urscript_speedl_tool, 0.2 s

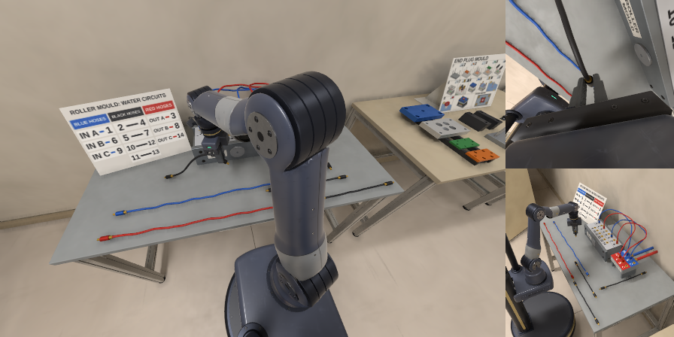R -118 464 435, 8 100 -1, 14 -1 99, 15. Base. Head -11 50. Camera 1425, 0 77 64, 100 0 0

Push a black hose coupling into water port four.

speedl(in_tool([0.009, 0.077, -0.038, 0.02, 0.40, 0.57]), a=5)
rq_move(254)
set_base([0.000, 0.000, 0.00])
set_head([0.00, 0.00])
